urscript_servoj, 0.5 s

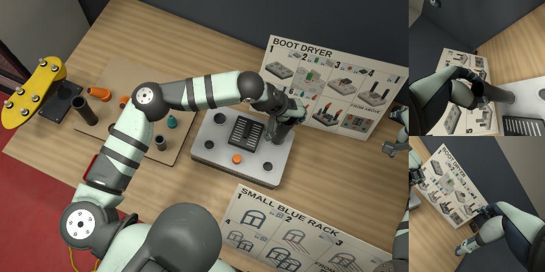R joints 162 16 -11 89 -8 -36 -25, 563 -319 374, 0 0 -100, 98 22 0, 81, tips 13 -10 103, 18 89 104, 3 90 105, -11 90 102. L joints 100 7 97 73 64 4 -76, 554 -91 228, 2 0 -100, -62 79 -1, 38, tips 13 -17 104, 20 -66 105, 5 -68 105, -9 -36 47. Torso joints 714. Base. Camera 106 -39 1124, 32 15 -94, 44 -90 1
servoj([2.8236, 0.2826, -0.1840, 1.5605, -0.1436, -0.6334, -0.4292]) # right
rq_move(0) # right
set_thumb([0.013, -0.010, 0.103]) # right
set_index([0.018, 0.089, 0.104]) # right
set_middle([0.003, 0.090, 0.105]) # right
set_ring([-0.011, 0.090, 0.102]) # right
servoj([1.7430, 0.1174, 1.6891, 1.2664, 1.1219, 0.0658, -1.3181]) # left
rq_move(136) # left
set_thumb([0.013, -0.017, 0.104]) # left
set_index([0.020, -0.066, 0.105]) # left
set_middle([0.005, -0.068, 0.105]) # left
set_ring([-0.009, -0.036, 0.047]) # left
set_torso([0.714])
set_base([0.000, 0.000, 0.0000])

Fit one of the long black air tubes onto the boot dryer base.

servoj([2.8221, 0.2827, -0.1837, 1.5590, -0.1437, -0.6338, -0.4291]) # right
servoj([1.6925, 0.1292, 1.6530, 1.2951, 1.0673, 0.1017, -1.3237]) # left
rq_move(184) # left
set_thumb([0.014, -0.035, 0.100]) # left
set_index([0.019, -0.059, 0.104]) # left
set_middle([0.005, -0.058, 0.103]) # left
set_base([0.000, 0.000, 0.0001])
